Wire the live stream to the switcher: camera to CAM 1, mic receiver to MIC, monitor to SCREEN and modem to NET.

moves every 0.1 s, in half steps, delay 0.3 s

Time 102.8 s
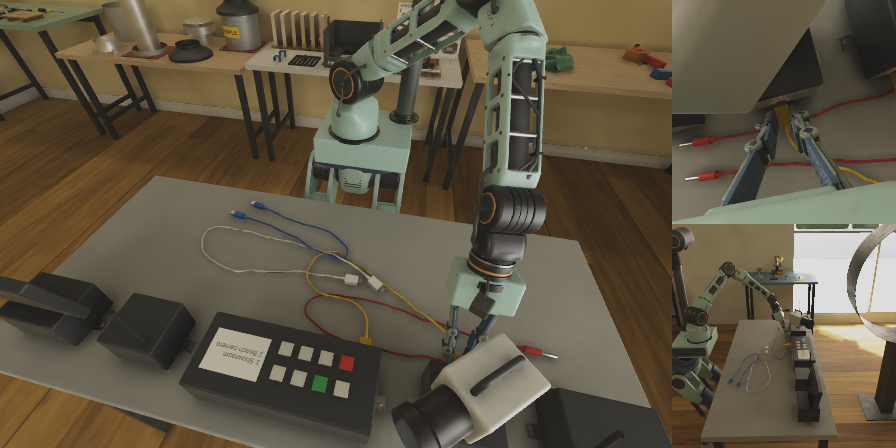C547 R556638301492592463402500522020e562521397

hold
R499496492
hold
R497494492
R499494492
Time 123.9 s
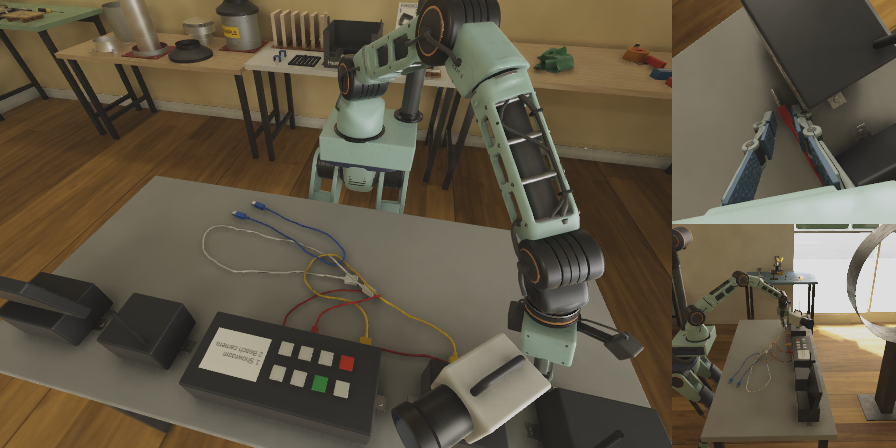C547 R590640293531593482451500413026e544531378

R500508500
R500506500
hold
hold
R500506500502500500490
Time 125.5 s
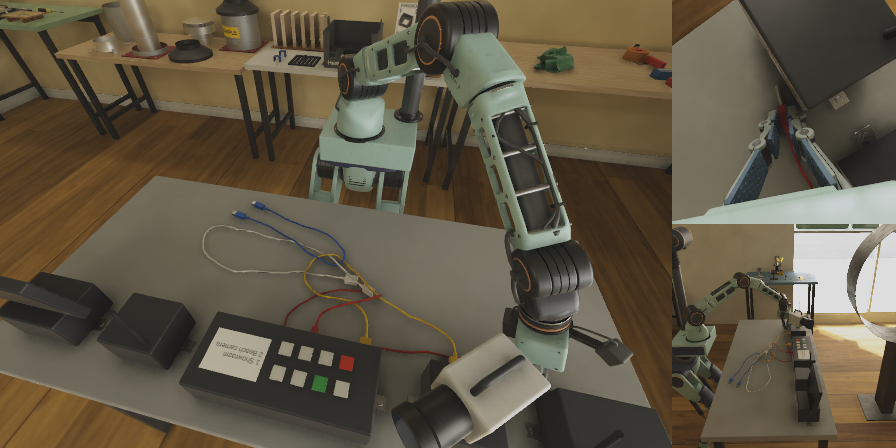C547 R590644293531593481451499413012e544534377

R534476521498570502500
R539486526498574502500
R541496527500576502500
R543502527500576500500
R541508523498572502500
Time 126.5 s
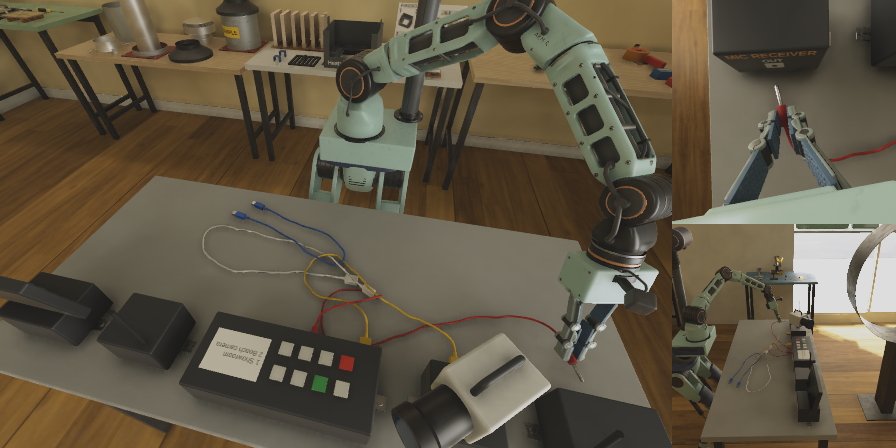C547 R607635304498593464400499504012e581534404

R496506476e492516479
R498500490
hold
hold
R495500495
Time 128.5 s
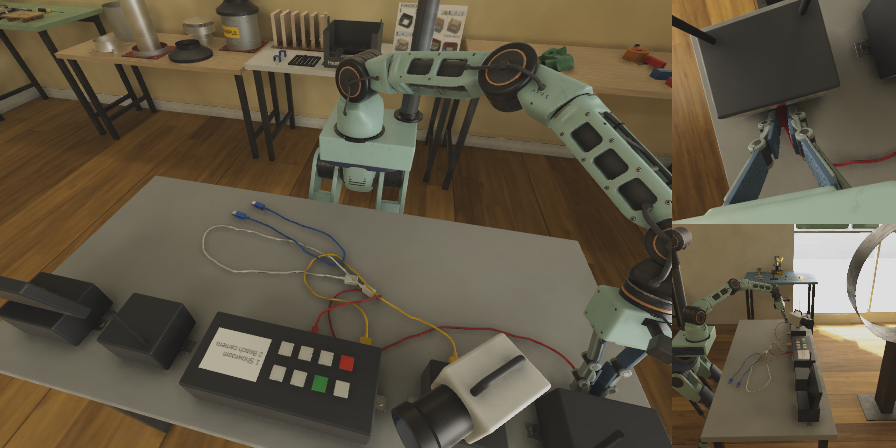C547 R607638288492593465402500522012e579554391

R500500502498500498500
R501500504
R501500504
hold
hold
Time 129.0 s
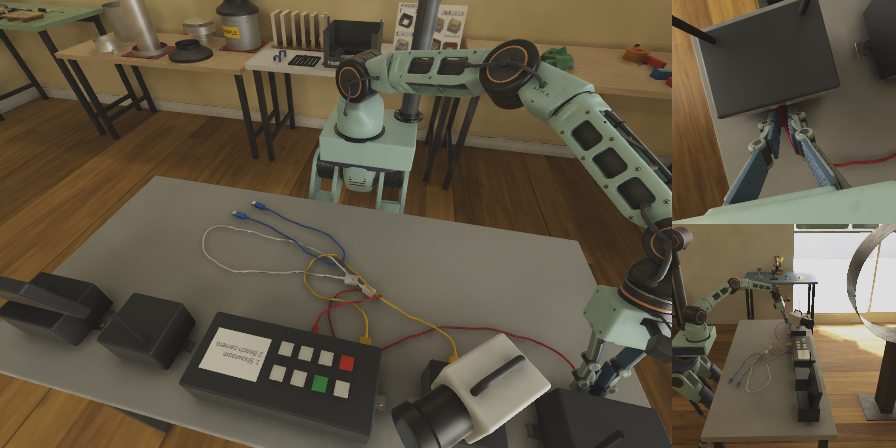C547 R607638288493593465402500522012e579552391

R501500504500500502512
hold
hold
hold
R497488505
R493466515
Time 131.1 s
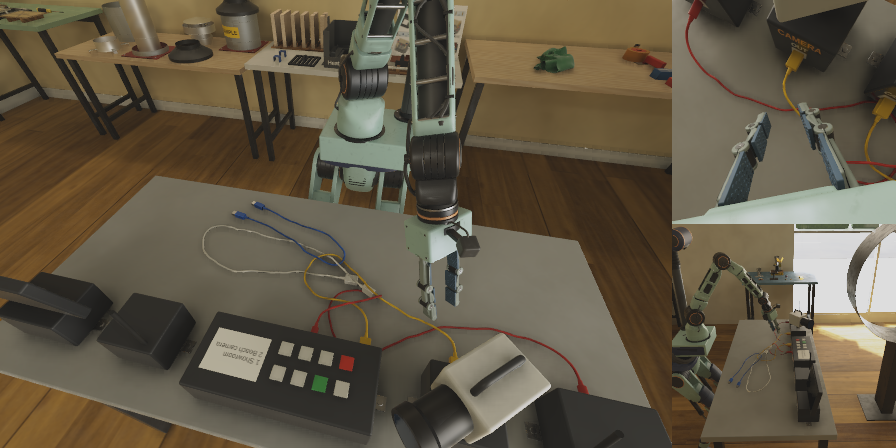C547 R547628324520593468417499444045e525499405

R382504559502452500500e429504514
R388512556502454500500e434512505
R397526550500458500500e438520494
R416534541500464500500
R440534527500476500500
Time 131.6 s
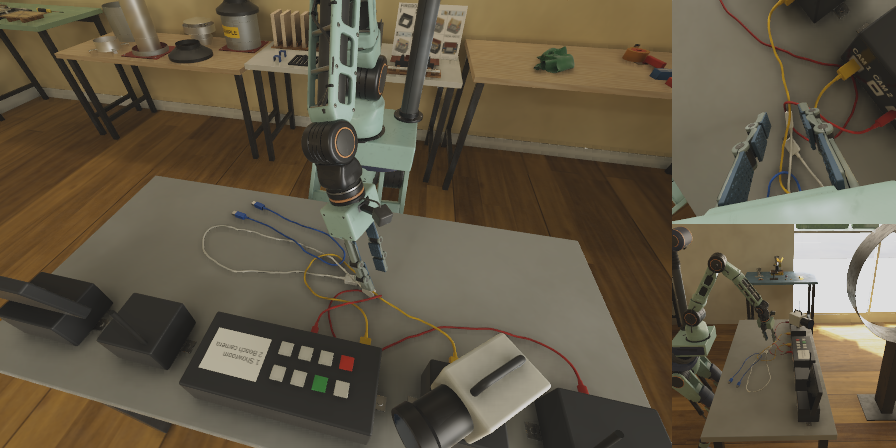C547 R519628338531593479444499417045e501497410

R464526514
R485514507500496502500
hold
hold
hold
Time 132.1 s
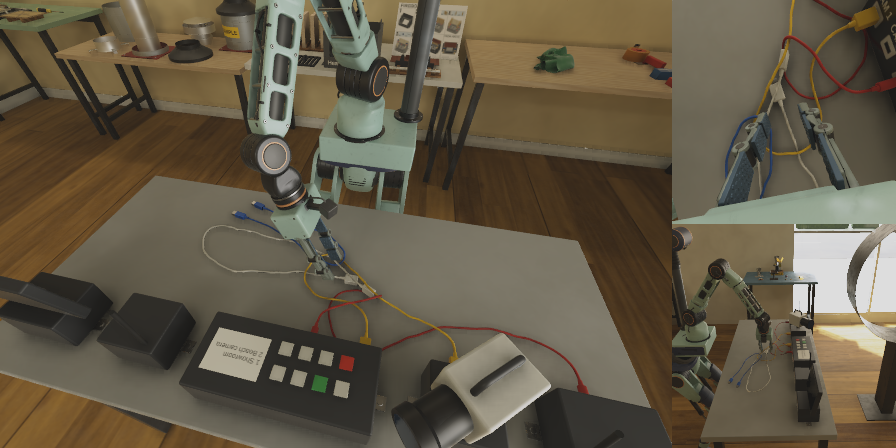C547 R496635349537592489473500404045e487502408

R511516496502502500471
R521530494
R517534495
R508526499
R502518500
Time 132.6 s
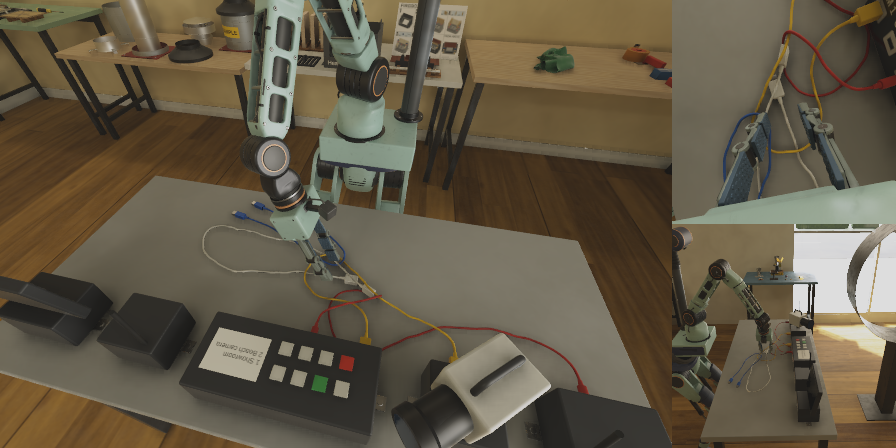C547 R496637350536593490473500404043e487503407

R500512498
R500510500
R500506500
hold
R500502500500500500484
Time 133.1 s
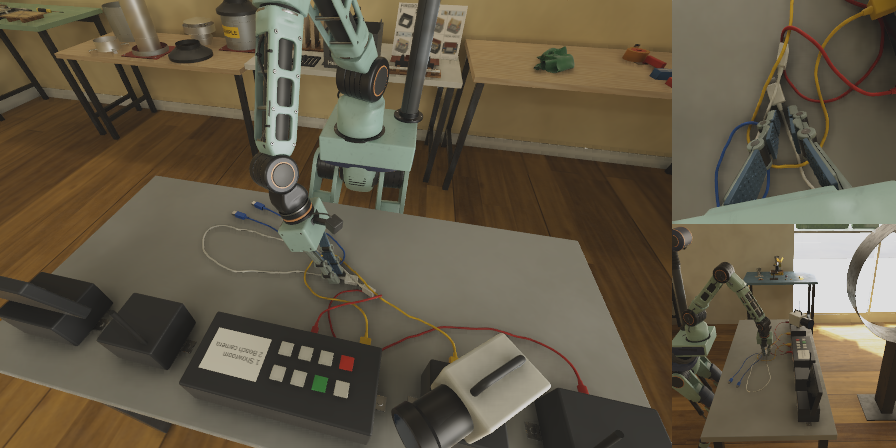C547 R499644349536593490473500404016e485506403

hold
hold
hold
hold
hold
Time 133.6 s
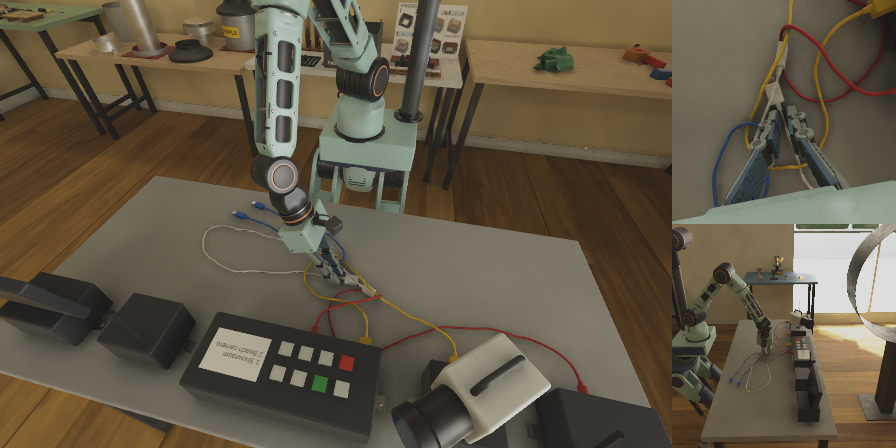C547 R498645349536593490473500404007e485507403

R498500500
R490492500
R478486500
R465488500
R458496501
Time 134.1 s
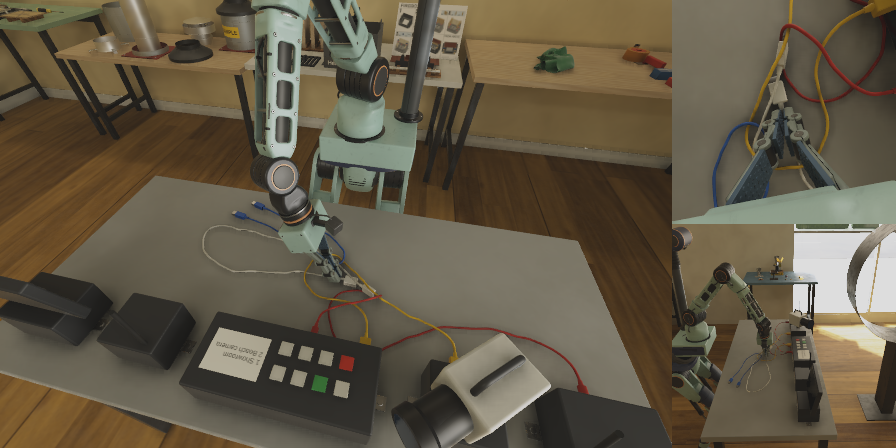C547 R498645349536593490473500404003e485507403

R454500502
R456502502500500500517
R472500501
hold
hold
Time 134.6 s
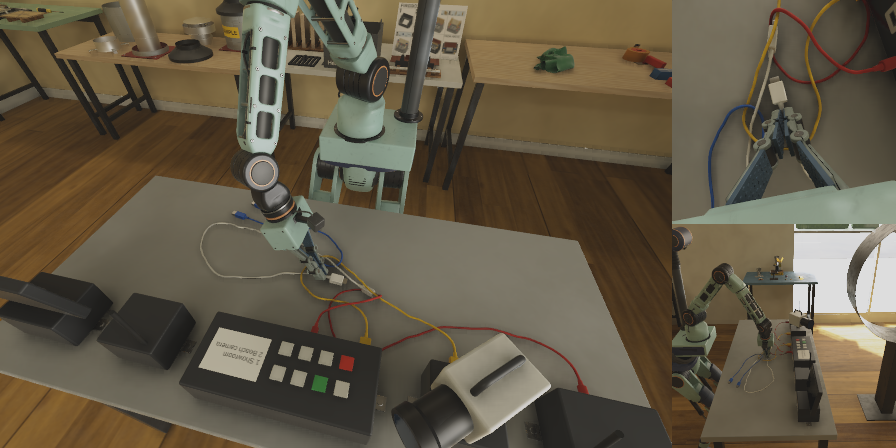C547 R490643349536593490473500404003e482507404

R502498500500500500509
R508486499
R520472497500500500525
R539470493
R551476491
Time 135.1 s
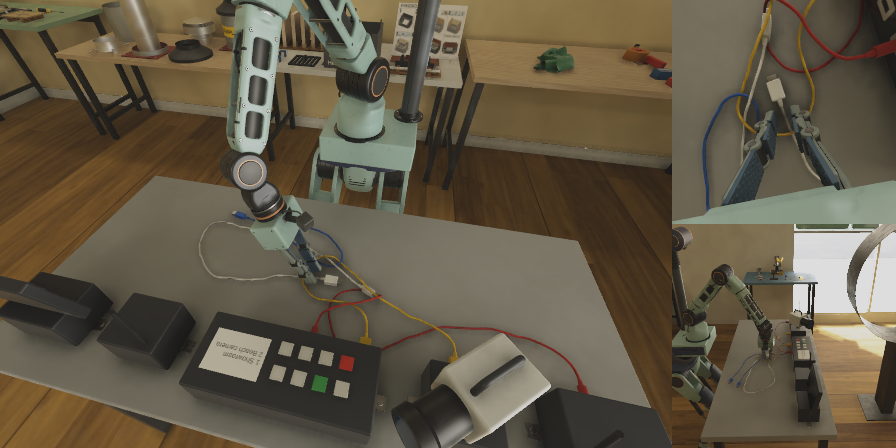C547 R485643349536593490473500404022e480508405

R537486494
hold
hold
hold
R501514496500492500484
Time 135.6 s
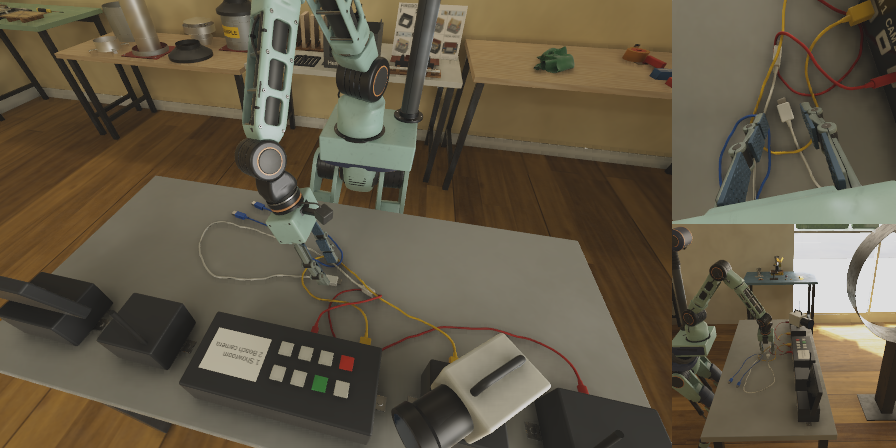C547 R495636348536593490473500404051e487503407

R503526493500486500500
R503532495e496520474
R502528500
R500522502
R498514500
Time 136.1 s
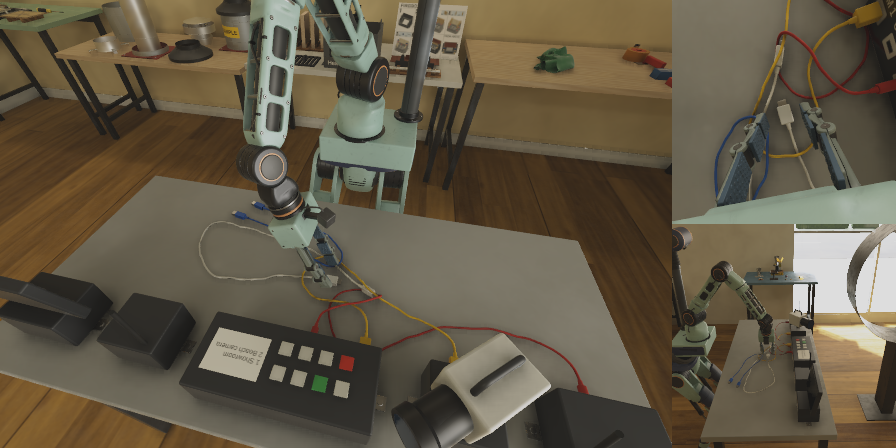C547 R495639347537593492478500402045e485506404

R500508498
R502506500
hold
hold
R500504500
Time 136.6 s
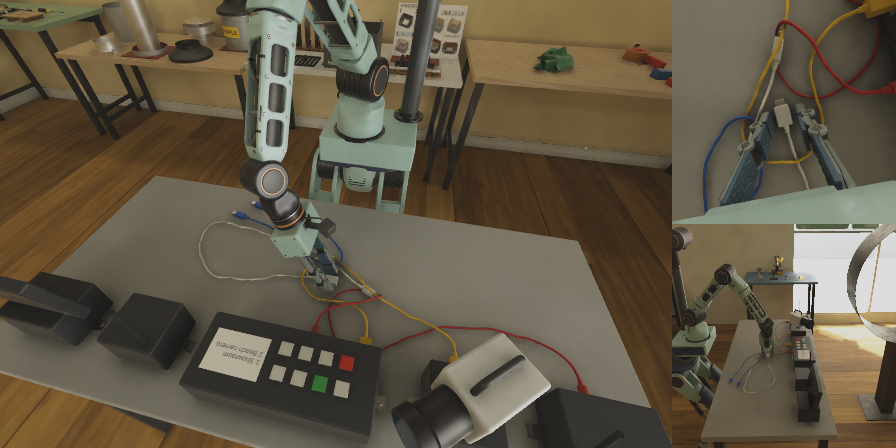C547 R495644347537593492479500402034e484508401

R500504500500500500465
hold
hold
hold
hold
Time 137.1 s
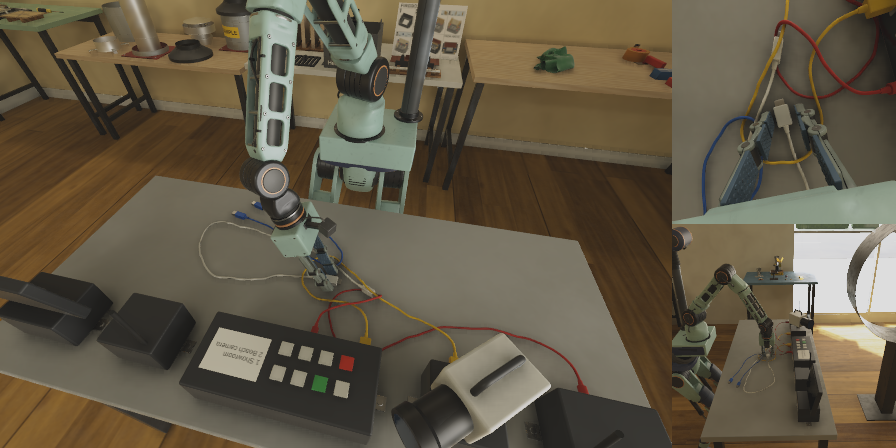C547 R495644347536593491479499402031e484508401

hold
hold
hold
R496480499502506500500
R487458498502516500500
R477450496500536500500
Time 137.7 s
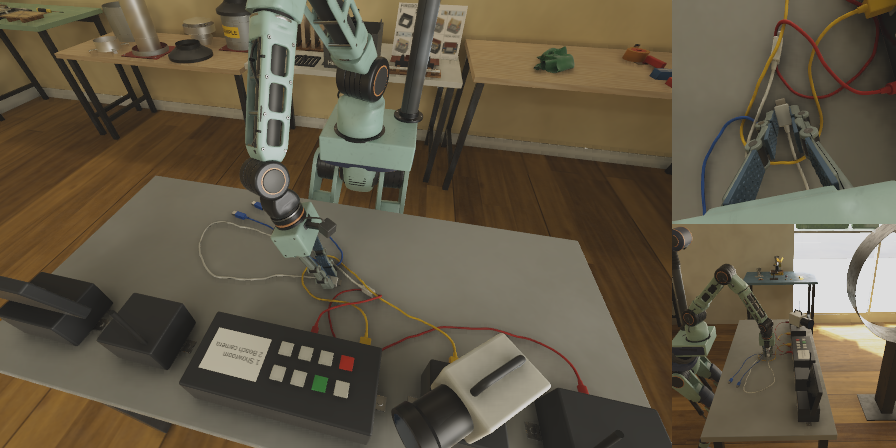C547 R495644347537593491479499402020e484508401

R468458493500556500500
R459470489500566500500
R453484486500570500500
R449496485500572500500
R447502485500572500500
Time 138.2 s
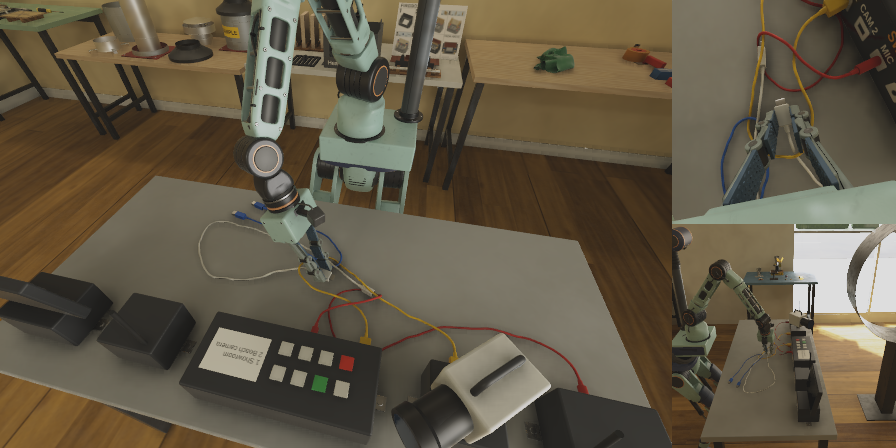C547 R491635346533593483455500411020e487502408

R448506483500572502500
R450510480500570502500
R455512473500572502500
R461514464500572502500
R469512451503564504500
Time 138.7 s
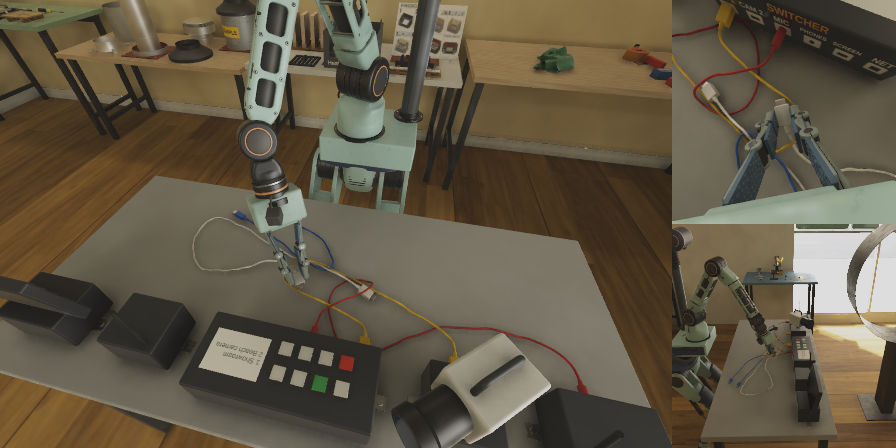C547 R477634342516592465409500459020e490499412

R476510441501550504500
R483508446500528502500
R489506459
R494502477
R499500492498500502500
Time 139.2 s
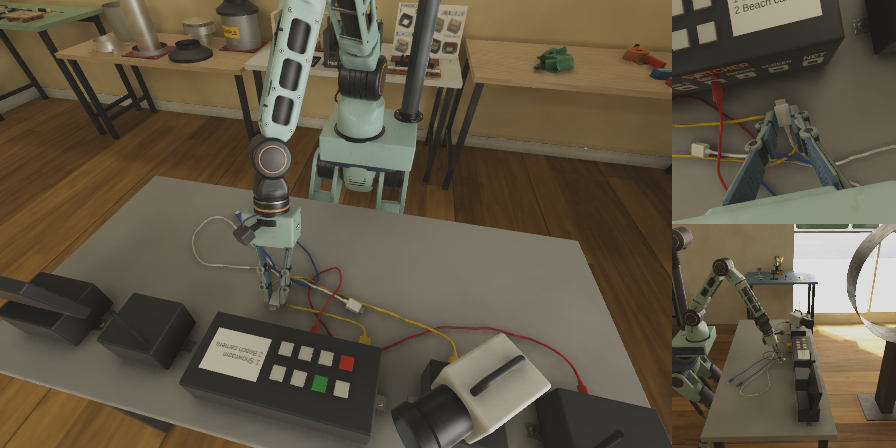C547 R468637330494593463402500517020e501503401

hold
R502500500500500500500
R500500500
hold
hold
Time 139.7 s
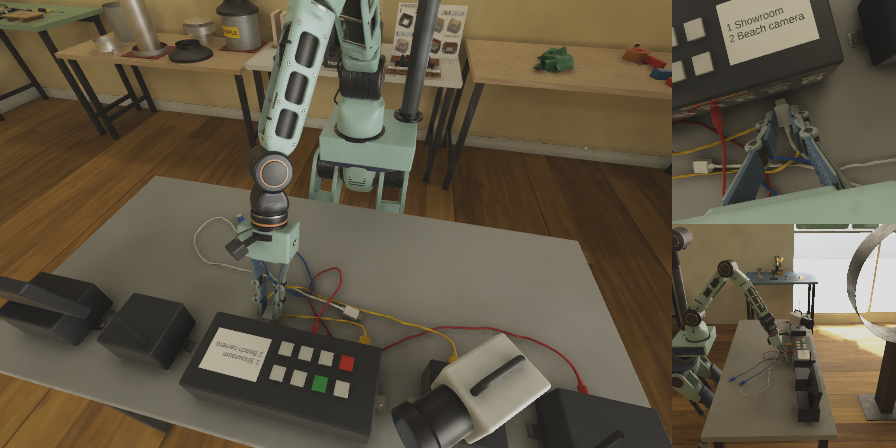C547 R467638324492592463402500522020e503505397

R497498492
R494498487
R495500485
R495500485
R495500483
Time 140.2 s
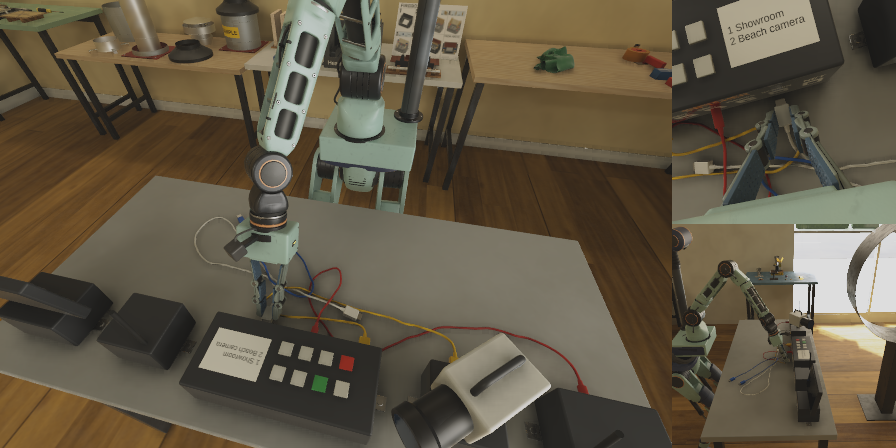C547 R467637323492593463402500522020e503505397

R494500477
R493500473496500503500
R492500467e502510487
R493500471494500501500e501508492
Re495504497
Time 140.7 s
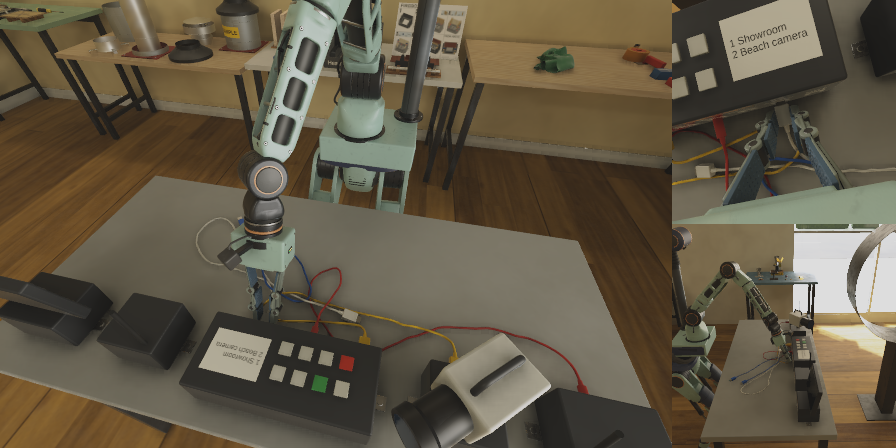C547 R466638320492593464402500522020e504508394

hold
hold
R498500490498500502500
R500500502500500502500
R501500504
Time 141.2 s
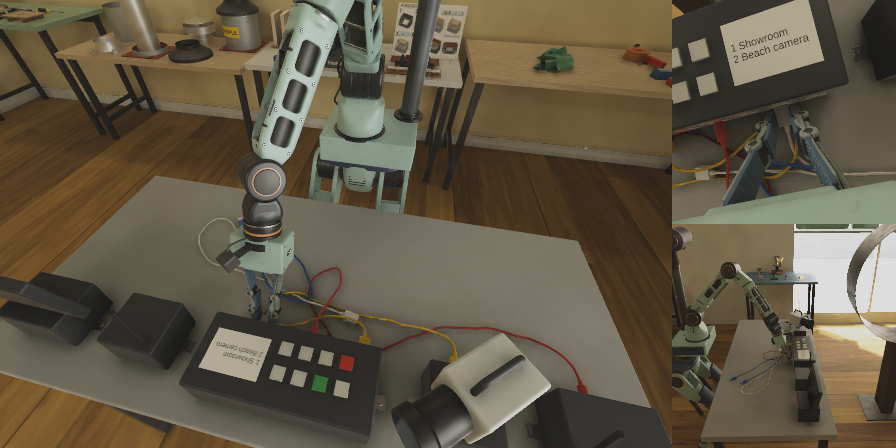C547 R466638319492593463402501521020e505509392

R501500504
hold
hold
R501500504500500500512
hold
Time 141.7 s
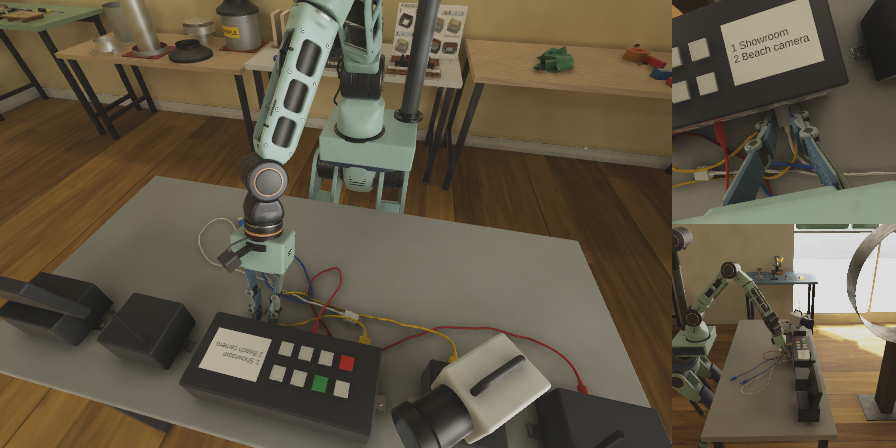C547 R466638319492593463402500521020e505508393

hold
hold
R503488506
R505468515
R505458528500484500500
R504466536502458498500
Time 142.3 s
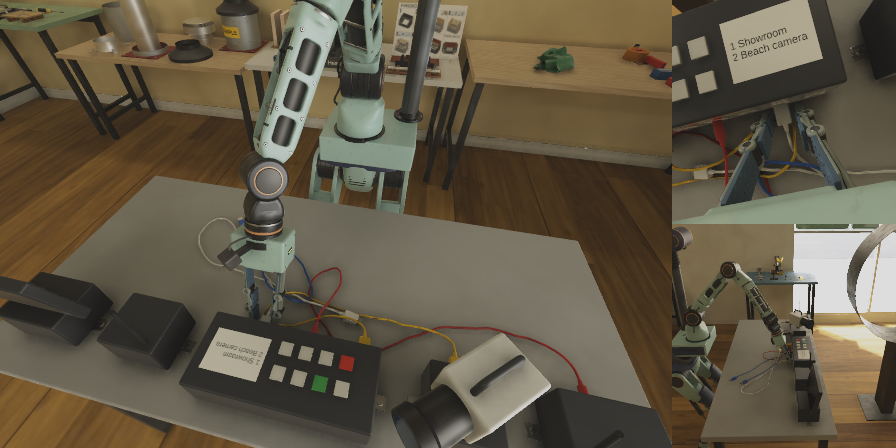C547 R466638319492592463402500521032e505508393

R501480540502438498503
R503492542500430498500
R505500540500428498500
R503506538500426500500
R502512536500430500500e460516501
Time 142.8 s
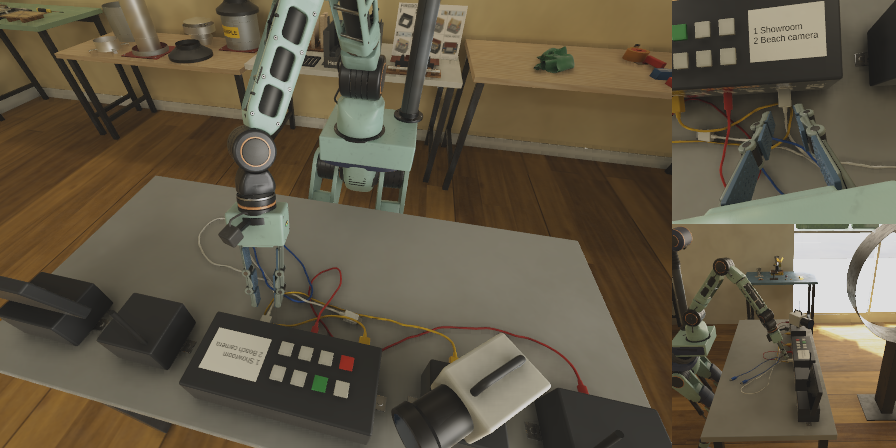C547 R467630327502593463400500494032e499501403

R503516532500436498500e466520492
R502522526500450498500e470520489
R500524522500468500500e476516492
R501520516500482500500
R503508506500492500500
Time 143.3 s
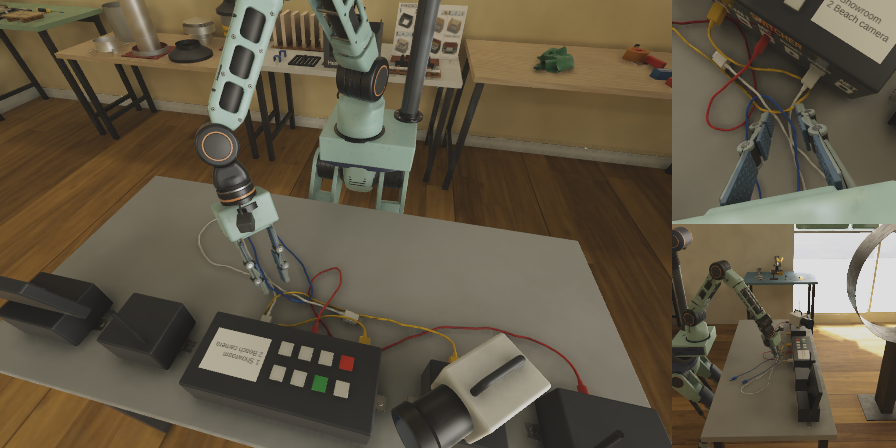C547 R468632337525593472425500434035e486504406

R500502502
hold
hold
R500488502
R501478506500502500478
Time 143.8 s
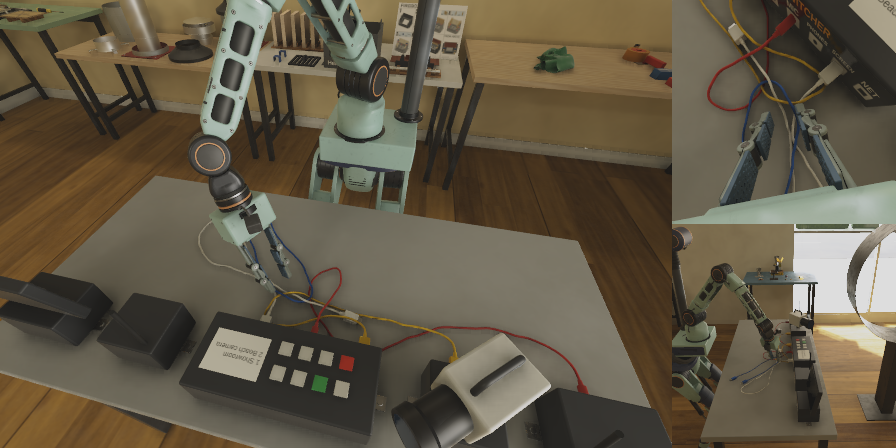C547 R468635341529593476437500423035e483506405

R506486513
R513502518
R515528507
R515546495
R503540483
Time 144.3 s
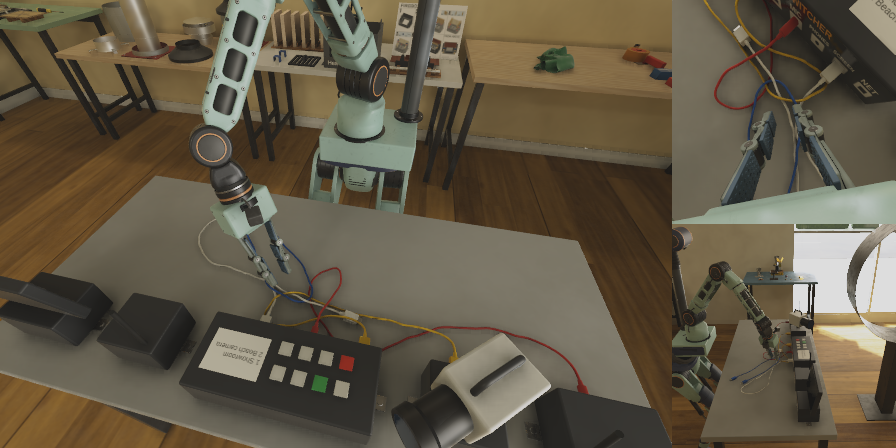C547 R468633342529593476436500423028e484504407

R494520477
R495512483
R500516490
R503518493
R504518497
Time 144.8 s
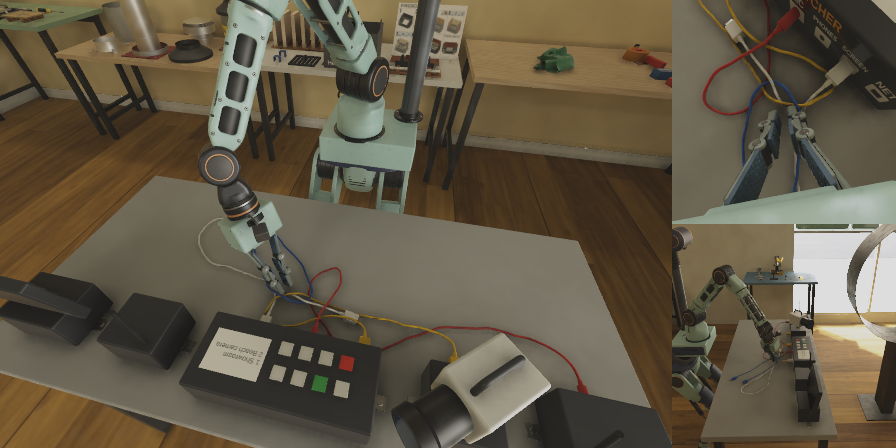C547 R470640340529593476436500423013e482508403

R502512500
hold
hold
R500502500500500500487
hold
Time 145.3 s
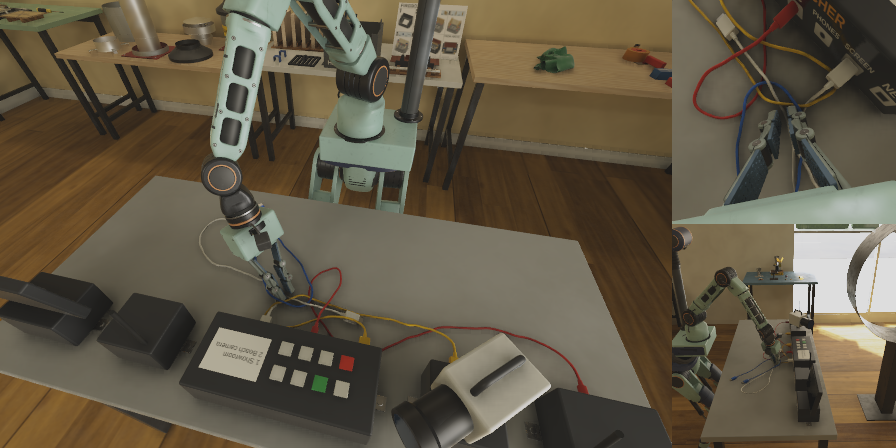C547 R470644339529593476436500423013e480511401

hold
R502500500
hold
hold
R500498500
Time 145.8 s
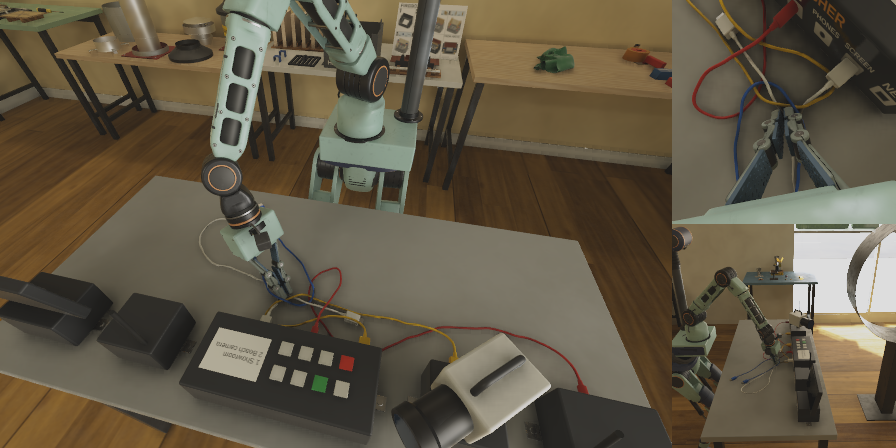C547 R470645339529593476436500423003e480511401

R495486507
R489474518
R481468530
R474468539
R467476546
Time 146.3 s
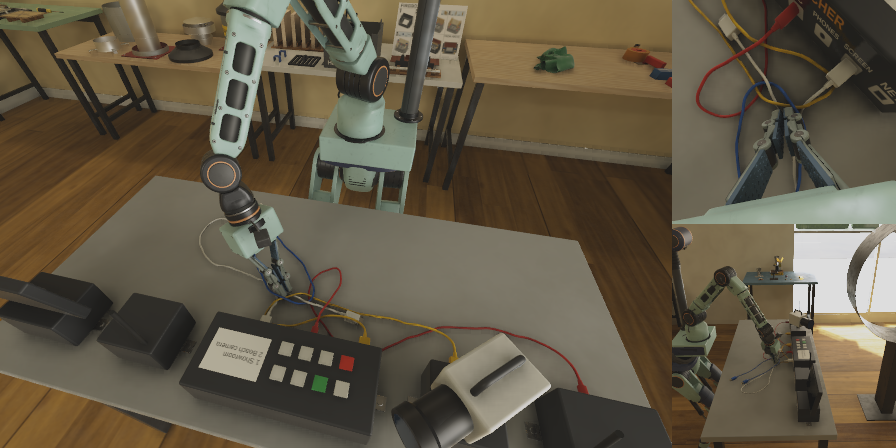C547 R470642340529593476436500423003e480510402

R466484549
R466494549
R467498546
R467500544
R469500546
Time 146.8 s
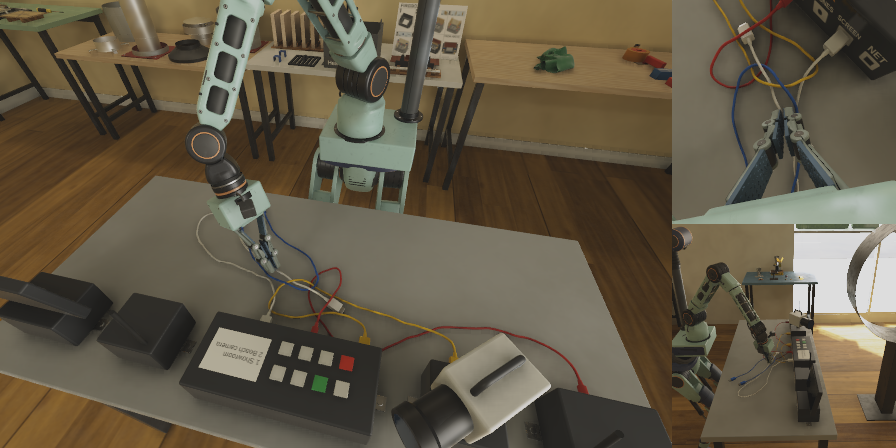C547 R462636352529593475436500423003e480504410

R469500546
R467500544
R467500544
R471500542e493500509
R482500525e498500502
